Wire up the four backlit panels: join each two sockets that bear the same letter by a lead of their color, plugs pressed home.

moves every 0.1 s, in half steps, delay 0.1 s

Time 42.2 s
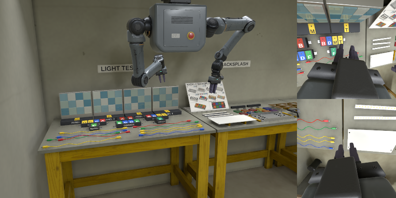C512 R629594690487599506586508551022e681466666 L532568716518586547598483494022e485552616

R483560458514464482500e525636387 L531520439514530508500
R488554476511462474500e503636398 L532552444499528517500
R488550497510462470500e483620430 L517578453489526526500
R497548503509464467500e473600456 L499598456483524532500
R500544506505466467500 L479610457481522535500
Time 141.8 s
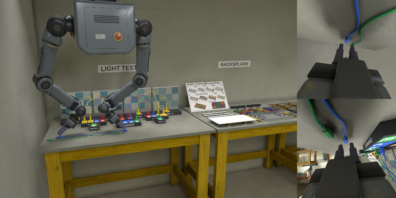C512 R456644647566573517475500597022e488552629 L342644618430568479528500404022e344546578

R500502500 L498502499
R500504500 L498506499500502500500
R500510500 L497512501500504500500
R500514500 L497516501500504500500
R500516500 L497518501
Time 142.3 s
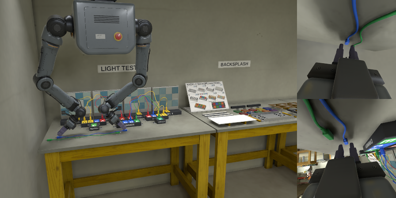C512 R456647648566573517475500597022e486552630 L342646618429568481526500403022e345545580

R500516500 L500518500
R500512500 L500512500
R500506500 L500506500
L500502500
hold
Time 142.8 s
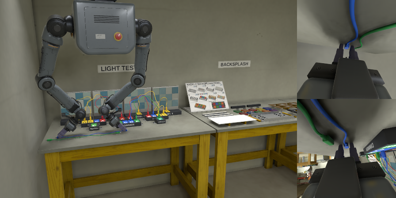C512 R456649648566573517475500597022e484551631 L342649618429568481526500403022e346546582

R500500500500500500478 L500500500500502500478
hold
hold
hold
hold
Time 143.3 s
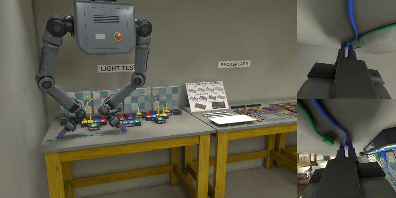C512 R456649648566573517475500597012e484551631 L342649618429568482525500403012e346545582

hold
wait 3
R500496500499504502500 L505496504501496498500
R498490504500508506500 L509488510503492493500
R498478510498514514500 L517476518505486487500
R497468514495520522500 L524464527506480481500
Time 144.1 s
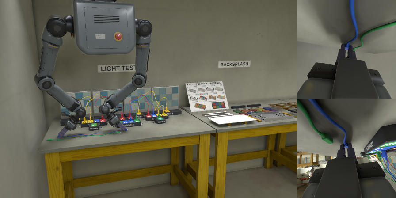C512 R455647648562577512481500598012e489552630 L344646621434572479531500405012e345546579

R501458520498528527500 L533454542511474474500
R500450526500532532500 L537446552515470469500
R499448530503534536500 L541444558519468469500
R500450532504536536500 L546444562521466470500
R498452532509538536500 L547448565522466472500
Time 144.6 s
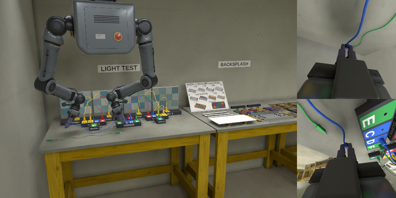C512 R455635655540592498508499600012e502553620 L353633633461589476554501416012e351549571

R498456532511536537500 L546452567526466474500
R498460532512536535500 L545456568528464475500
R500462532514536534500 L547460569529464477500
R500466532517536533500 L549466570531466478500
R500472532519536532500e548486479 L547470569531466478500
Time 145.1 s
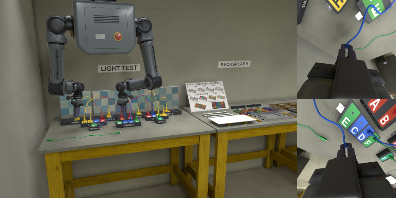C512 R454622665503600502546497589012e510552601 L367620654492600495581504442012e371553571

R498476532521536533500e570480492 L546476567532466481500
R499480530522536531500 L546482567534466481500
R498488525523536529500 L544488561535466484500e482500491
R496494524525536530500 L542494561536464487500
R496500524528536527500 L541502558536466487500
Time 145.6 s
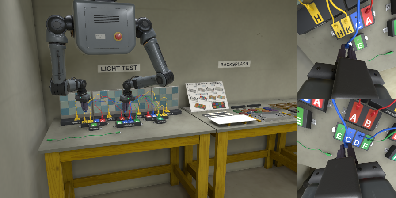C512 R454617673479594526575498566012e531544601 L380615672504596527596503474012e370554569

R498506521531536526500 L541510554537466489500
R499516519532536522500 L536518549539466494500
R499524519534536518500 L532526543538466496500
R498532516533536514500 L527536539538468498500
R498540514530532510500 L524546536533470503500
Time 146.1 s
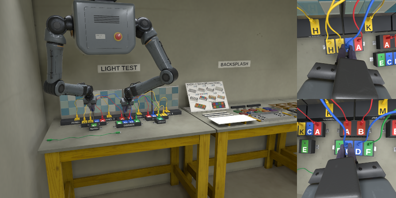C512 R453622679476576560593500537012e531544596 L389621686497581559600499506012e366553570

R497548512521522507500 L516554528522478505500
R495552511512512503500 L512556524514488503500
R494542508506506500500 L505546515
R497528503 L502530505
R497514501 L502516501
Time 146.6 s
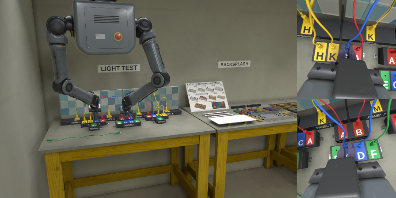C512 R452633681482568571597500525012e520548594 L392633692488573567598500518012e374553578

hold
hold
hold
hold
hold
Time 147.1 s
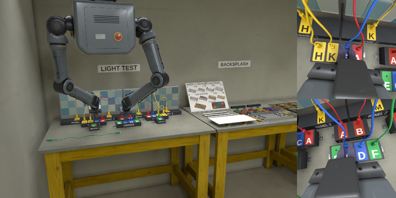C512 R452634682482568571597500526012e519548595 L392634692488573567598500517012e375553579

L498502499
L497502501
L497500501
hold
hold
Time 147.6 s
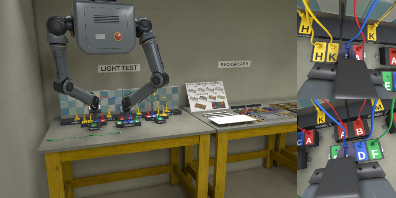C512 R452634682482568571597499526012e519548595 L392634692488573567598500517012e375553579

R503506499499500502500 L501506498503500499500
R503512499 L503510497506500500500
R502514501 L503512497
R500514500 L503512499
R498512499 L499512502
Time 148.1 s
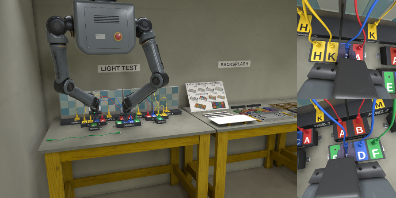C512 R453636682481568571597500525012e518549595 L392637691488571569598500517012e376553579

R498512499 L502510501
R500510500498500499500 L500510500
R501512498 L500514496498500499500
R502518494496500498500 L500520494496500498500
R506524492 L500524489494500500500
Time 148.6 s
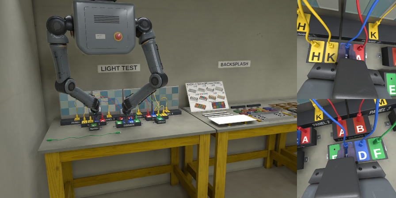C512 R452638682481568571597500525012e517549596 L392639692488571570598500517012e377552581

R506530490494500498500 L501528487
R506530490493500497500 L500532485492500499500
R507528488 L500528485
R506526490 L500526485
R506520492493500497500 L501520487492500499500
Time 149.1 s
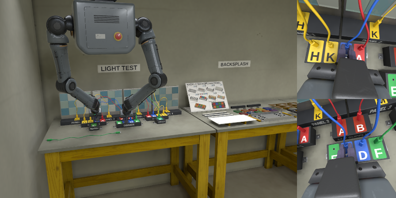C512 R452640682481567572597500525012e516549596 L392640692488570570598500518012e377552581

R505512493494500498500 L499512491494500500500
R503504497496500498500 L500504494496500498500
R500498500 L502498496498500499500
R502496501498500499500 L501496498
hold
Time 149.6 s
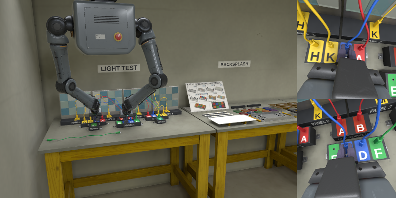C512 R452640682481568571597501526012e517550596 L392640692488571569598500518012e377553581

hold
hold
hold
R500500500500500500500 L500500500
hold
hold
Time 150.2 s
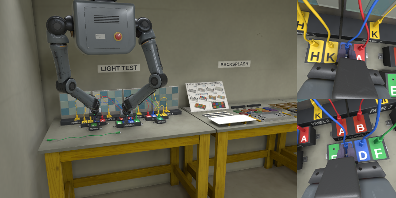C512 R452640682481568570597501526012e516549596 L392640692488571569598500518012e377552582

hold
R500500500500500500510 L500500500500500500510
hold
hold
hold
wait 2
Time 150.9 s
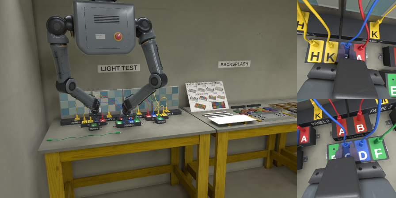C512 R452640682481568570597500526022e516549596 L392640692488571569598500518022e377552582

R502496496 L500498496
R503488493 L500488489
R504478484496500498500 L499478480496502500500
R504468476491498496500 L493466469487504499500
R503464471483492495500 L484464459480508496500
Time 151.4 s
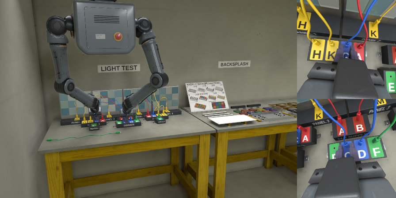C512 R453636679481570569597500526022e520548593 L392636689489573567599500517022e374553575

R501468470473482491500 L476468453469516496500
R499474471469474487500 L470474453462524497500
R496480472467468484500 L461478452461532499500
R494488472468464483500 L457486448461536501500
R494492472471462482500 L452492443462536504500
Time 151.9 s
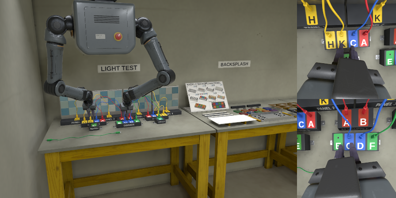C512 R453629672478586547590499544022e530544596 L385629677500589546600500499022e365553567

R494496472472462478500 L449496440461536506500
R491502470473462476500 L447502435462538508500
R489506469474462474500 L445506434463538511500
R487510469476462473500 L442510431462536513500
R485512468477462471500 L442514431463536515500
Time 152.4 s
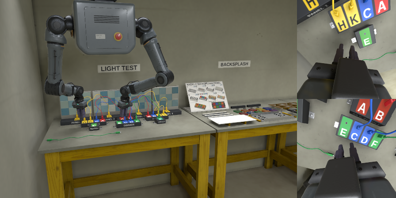C512 R451628663488598516568497573022e526547601 L371628660503599511593501464022e365553569

R486516466480462470500 L442516431464536520500
R484518465482462471500 L439518427465536522500
R487520464482462469500 L442520426469536524500
R486522462483462467500 L440522426470536525500
R486524462488462467500 L440524426473536528500
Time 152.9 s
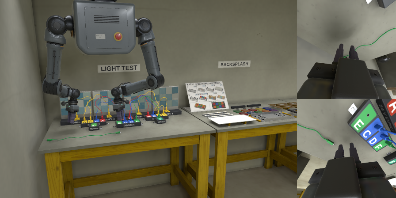C512 R447633653517598497532497595022e508553611 L353633638479595479573501432022e357551570

R487524464490462466500 L442526426475536529500
R491526464493464465500 L444526427477536529500
R489526463495464465500 L446526430480536533500
R491526464497464466500 L451526430482534534500
R492522466500466470500 L457524437485532531500
